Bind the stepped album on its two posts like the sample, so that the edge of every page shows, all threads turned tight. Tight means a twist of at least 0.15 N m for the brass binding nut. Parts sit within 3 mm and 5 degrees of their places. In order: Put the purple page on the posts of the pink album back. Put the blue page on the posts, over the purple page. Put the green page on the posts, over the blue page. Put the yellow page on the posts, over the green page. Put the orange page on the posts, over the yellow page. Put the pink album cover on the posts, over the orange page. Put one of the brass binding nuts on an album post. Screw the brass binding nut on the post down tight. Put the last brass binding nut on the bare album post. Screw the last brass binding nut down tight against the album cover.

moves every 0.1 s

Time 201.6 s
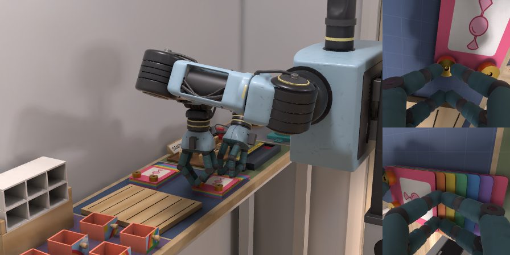C517 R525657648473584453542554573000t519490631i519501627m481498626r481485630e609591699 L504652624497600493592500462007t519512629i519488629m481494627r481506627e485569560

L496504501500531500500e501499502
L496504502499534500500t500490496i500516493m500510495r500490495e501500502
L496504502499535500500i500517492m500511495r500489495e501500502
L497504502499532500500t499489495i500519491m500512494r500488494
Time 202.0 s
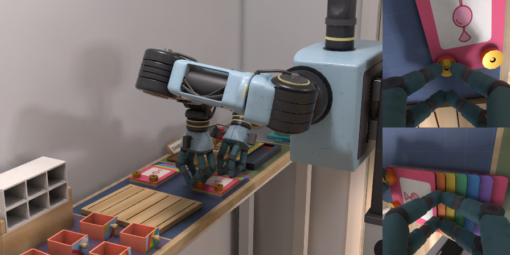C517 R525657648473584453542554573000t519490631i519501627m481498626r481485630e609591699 L502652625495600494575500434007t519512629i519488629m481494627r481506627e485568560

L498504502499526500500t499488495i500520490m500513493r500487493
L499504501499517500500
Lt499487494i500522489m500515492r500485491
Lt499486494i500523488m500516491r500484491
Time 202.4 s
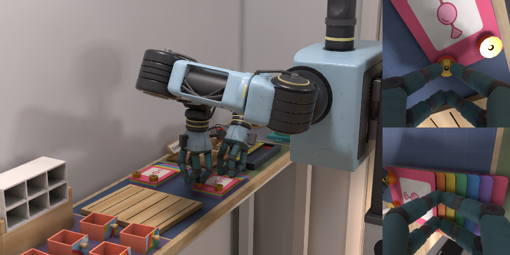C517 R525657648473584453542554573000t519490631i519501627m481498626r481485630e609591699 L502652626494600496553499415007t519512629i519489629m481494627r481505627e485569560

Lt499485493i500524487m500517490r500483490
L500504499t499484492i500525486m500518489r500482489
L500504499500502500500i500526485m500519489r500481488
L499504501500514500500t499483491i500527484m500520487r500480487
L498504502500525500500
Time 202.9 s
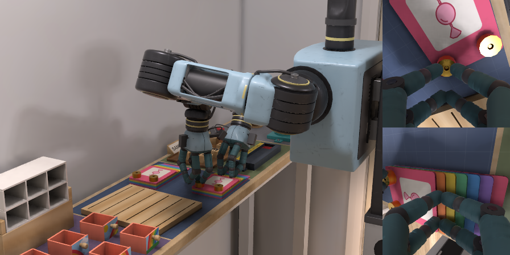C517 R525657648473584453542554573000t519490631i519501627m481498626r481485630e609591699 L501652626494600496549500413007t519512629i519489629m481495627r481505627e485569560

L499504502499523500500t499481490i500529482m500521486r500478485
L499504501i500530481m500522485r500477485
Lt499480489i500531480m500523484r500477484
Lt499479489i500532480m500524484r500476483
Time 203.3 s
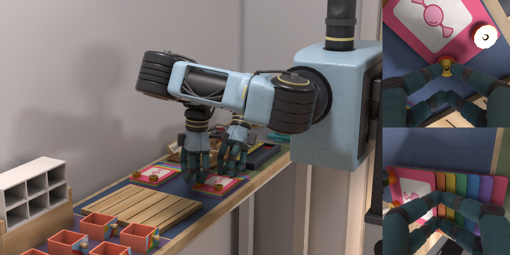C517 R525657648473584453542554573000t519490631i519501627m481498626r481485630e609591699 L501652627494600497531499405007t519512629i519489629m481495627r481505627e485569560

Lt499478488i500533478m500525482r500475482
L500500500500500500500
Lt499477487i500534476m500527480r500473480
Li500535475r500472479
Lt499476486i500536474m500528479r500472478
hold
L500502499500499500500t499481490i500529481m500522485r500478485
L500503499500498501500t499496498i500510495m500502498r500498498
L500504499t500509502i500491502m500483504r500517504
